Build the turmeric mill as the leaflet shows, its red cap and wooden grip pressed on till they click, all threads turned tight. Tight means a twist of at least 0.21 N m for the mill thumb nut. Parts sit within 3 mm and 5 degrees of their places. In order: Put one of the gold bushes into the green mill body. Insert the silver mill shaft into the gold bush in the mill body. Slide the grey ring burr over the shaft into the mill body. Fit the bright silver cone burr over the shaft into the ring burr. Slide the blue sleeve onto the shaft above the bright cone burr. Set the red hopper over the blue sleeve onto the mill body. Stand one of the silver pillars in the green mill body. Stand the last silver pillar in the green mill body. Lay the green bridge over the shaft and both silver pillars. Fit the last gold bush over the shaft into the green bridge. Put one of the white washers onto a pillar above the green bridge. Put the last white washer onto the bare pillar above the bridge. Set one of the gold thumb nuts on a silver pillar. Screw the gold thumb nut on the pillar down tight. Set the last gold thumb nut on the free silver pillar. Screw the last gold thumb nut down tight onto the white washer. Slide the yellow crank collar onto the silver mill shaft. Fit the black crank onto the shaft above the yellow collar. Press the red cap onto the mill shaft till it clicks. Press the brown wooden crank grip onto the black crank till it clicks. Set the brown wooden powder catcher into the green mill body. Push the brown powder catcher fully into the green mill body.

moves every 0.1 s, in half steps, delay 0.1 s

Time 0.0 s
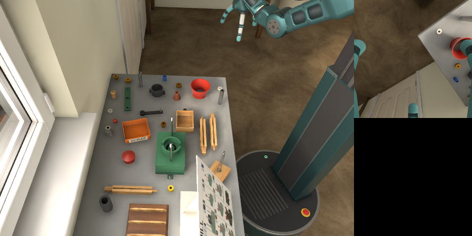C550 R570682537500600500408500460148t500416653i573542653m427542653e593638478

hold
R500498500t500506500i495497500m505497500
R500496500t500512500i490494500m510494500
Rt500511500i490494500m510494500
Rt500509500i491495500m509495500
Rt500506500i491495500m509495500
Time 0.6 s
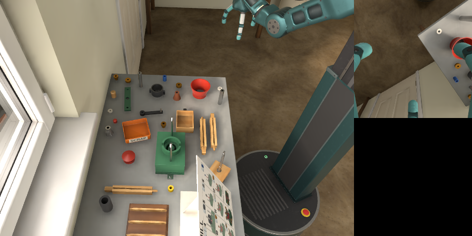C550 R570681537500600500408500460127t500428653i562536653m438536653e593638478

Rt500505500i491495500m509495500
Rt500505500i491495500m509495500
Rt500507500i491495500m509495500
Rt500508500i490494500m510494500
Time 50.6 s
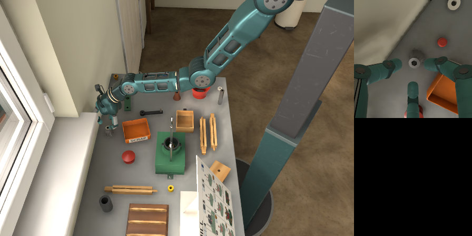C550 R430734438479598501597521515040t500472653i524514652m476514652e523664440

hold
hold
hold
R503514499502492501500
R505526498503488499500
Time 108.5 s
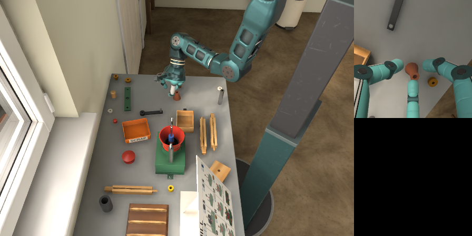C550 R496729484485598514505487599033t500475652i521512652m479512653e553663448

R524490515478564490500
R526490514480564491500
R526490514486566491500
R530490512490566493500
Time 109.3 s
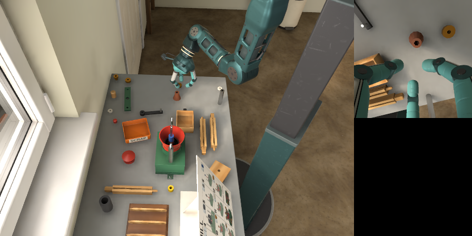C550 R513724490499600500583501556033t500475652i521512652m479512653e561664443

R613478504503542499500
R614478497503542499500
R613478488503546499500
R611480483503550497500
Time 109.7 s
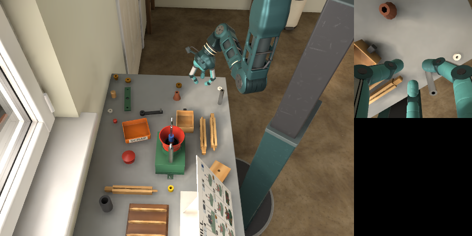C550 R536719490498600501596502527033t500475652i521512652m479512653e564663429

R601488483502546496500
R587500483497540497500
R556516488496526498500
R528528496
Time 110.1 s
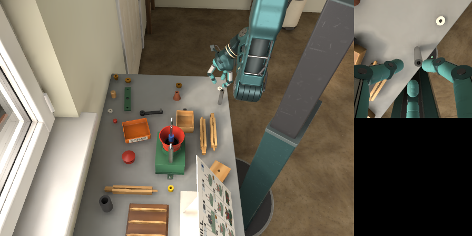C550 R554719486498600501600502499033t500475652i521512652m479512653e559662421

R509524500499502497500
R502514501
R500504500
hold
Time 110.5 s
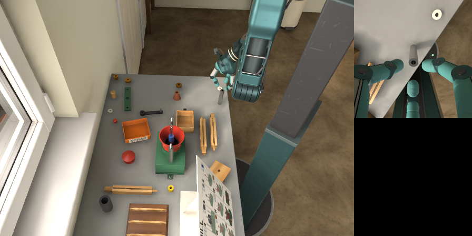C550 R555722486499600500600501498033t500475652i521512652m479512653e559662421

hold
R502516501
R502532501
R503538499
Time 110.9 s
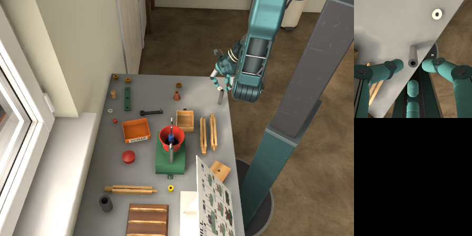C550 R555725486500600500600500498033t500475652i521512652m479512653e559662422

R501532498
R500528500
R500522500
R500514500
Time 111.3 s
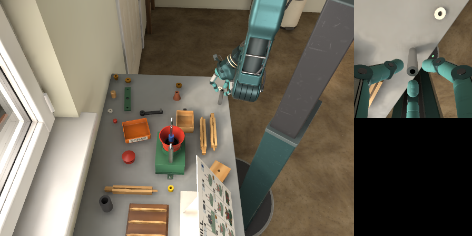C550 R555731486500600500600500498033t500475652i521512652m479512653e559662422

hold
hold
hold
Rt500505500i496498500m505497500
hold
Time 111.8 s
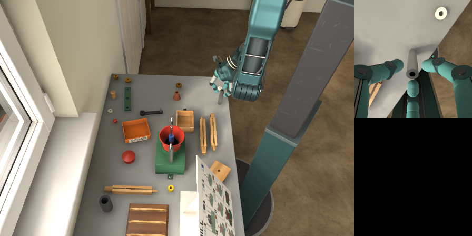C550 R555732486500600500600500498032t500476653i521512652m479512653e559662422

Rt500505500i496498500
Rt500505500i496498500m505497500
Rt500505500i496498500m505497500
Rt500505500i496498500m505497500
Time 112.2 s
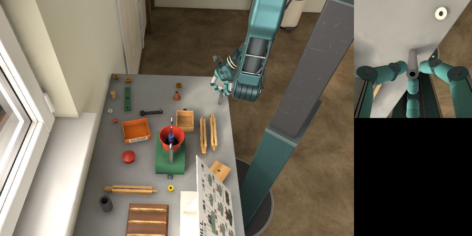C550 R555732486500600500600500498019t500483653i516509652m485508653e559662422

Rt500505500i496498500m505497500
Rt500501500i499500500m502499499
Rt500505497i495497497m507496496
R500500500498500499500t500509495i489494494m512493493
Rt500512494i486492492m515492491
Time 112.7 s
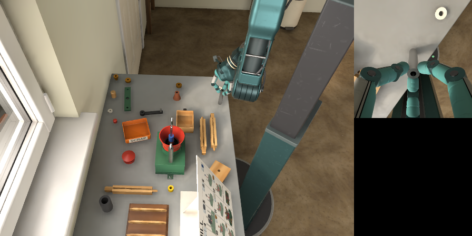C550 R555732486500600500600500498014t500485652i514508652m487507653e559662422

Rt500511495
Rt500507497i491495496m510494495
hold
hold
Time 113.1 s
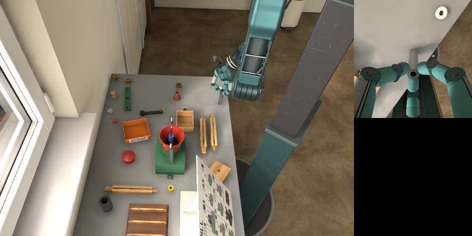C550 R555732486500600500600500498014t500485652i514508652m488507653e559662423

Ri491495495
hold
hold
hold
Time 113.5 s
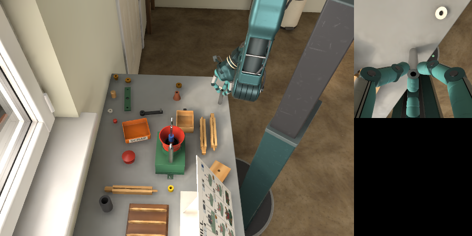C550 R555732486500600500600500498014t500485652i514508652m488507653e559662423

hold
R494468499500498500500
R482438496502494501500
R458430487502482501500
R433438478500472500500t500509496i490494495m511493493
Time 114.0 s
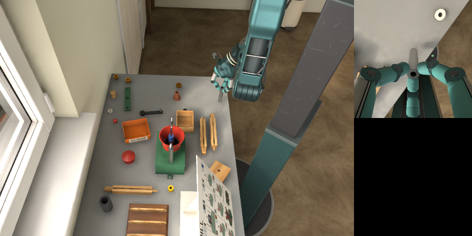C550 R554726486500600500600500500014t500485652i514508652m488507653e559662421

R416442472498466499500t500510495i489493494m513492492
R411444468500464500500t500511495i488493493m514492492
R410446461499462502500
R414444453499464502500
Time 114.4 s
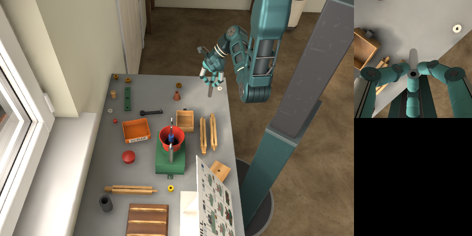C550 R536712480501600501597499525013t500485652i514508652m488507652e568662420

R416444448499466502500
R421444442499468502500
R426446435499470502500
R432446429499470502500
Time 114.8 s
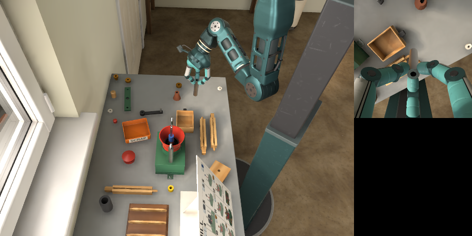C550 R519700468500600501588499548013t500485652i514508652m488507652e573663427

R439446423497472501500
R443444419497472501500
R449444415497474501500
R455444411497474501500
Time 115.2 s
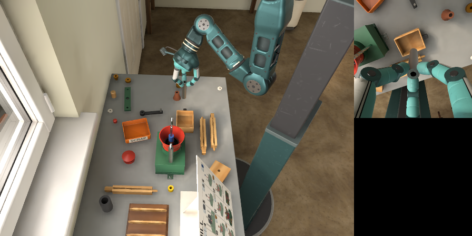C550 R507689452500600501577499564013t500485652i514508652m488507652e569664436

R463444408498476499500
R470446407500476500500
R477454412499478502500
R483468422497482501500
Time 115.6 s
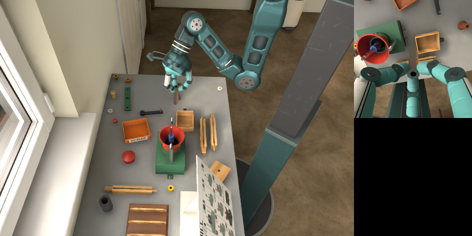C550 R501679436500600501566499575013t500485652i514508652m488507652e562664439

R490494449498490499500
R494516475498494499500
R497520492
R499510497t500507496i492495496m509494495
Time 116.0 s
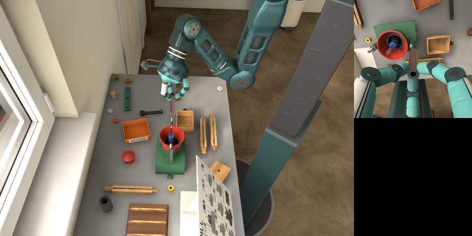C550 R498678424500600501558499581013t500485652i514508652m488507652e558664439

R500502500
R500502500
hold
hold
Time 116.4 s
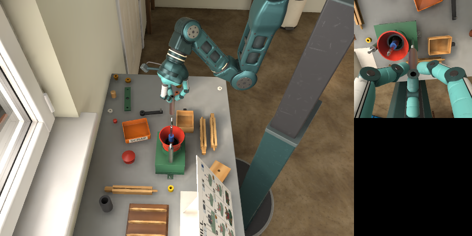C550 R498679424500600500558500581014t500485652i514508652m488507652e558664439

R502510501
R503522499501500498500
R503526499
R500520500
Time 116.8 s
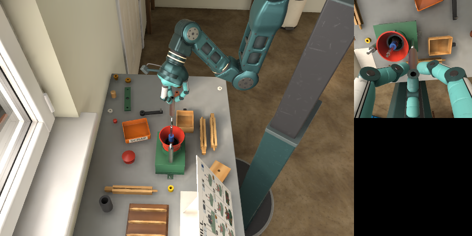C550 R498681424501600501558499581014t500485652i514508652m488507652e561664439

R500510500
R500504500
hold
hold
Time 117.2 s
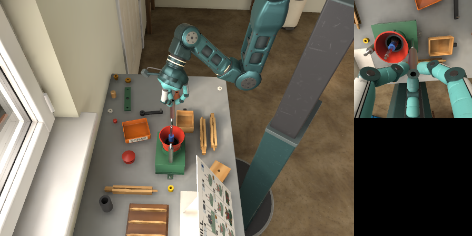C550 R498684424501600501558499581014t500485652i514508652m488507652e562664439

R500500500
R500502500
R500504500501500498500
R500508500
R500508500
R500510500
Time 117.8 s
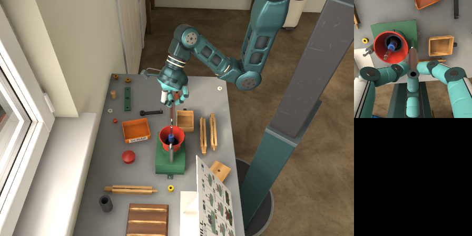C550 R498685424502600501558498581014t500485652i514508652m488507652e562664439

R500512500
R500518500
R500530500
R500546500
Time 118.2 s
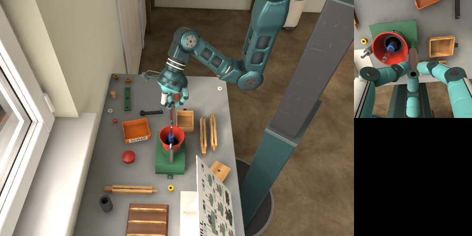C550 R498688424502600501558498581014t500485652i514508652m488507652e565664439

R500562500
R500572500
R502572501t500508497i490493495m511493494
R500568500t500509496i489492494m512492493
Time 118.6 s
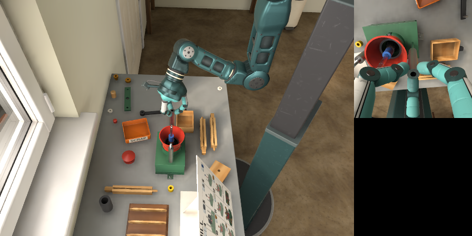C550 R498701424502600501558498581014t500485652i514508652m488507652e571664439

R500554500t500511495i488492493m513492492
R500536500i488492493m513492492
R500518500i488492493m513492492
Rt500507497i492494495m509494495
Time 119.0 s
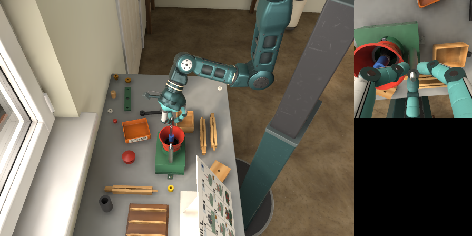C550 R498711424502600501558498581013t500485652i514508652m488507652e573664439

Ri492494495m509494495
Ri492494495m509494495
Rt500505498i494495497m507495497
R500502500t500502499i498498499m502498499
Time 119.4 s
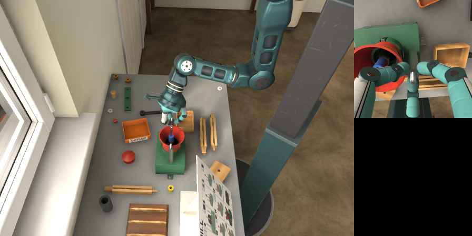C550 R498711424502600501558498581014t500485652i514508652m488507653e573664439

Rt500499500i501500500m499500500
Rt500499500i501501500
Rt500498500i501501500m499501500
Rt500498500i502501500m498501500
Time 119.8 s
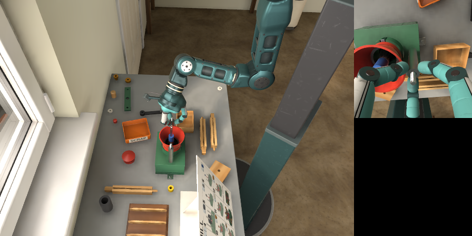C550 R498712424502600501558498581018t500483652i516509652m486508653e573664439

R500498500t500494500i505503500m494503500
R500484500i504502500m494503499
R500468500
R500458500m498501500
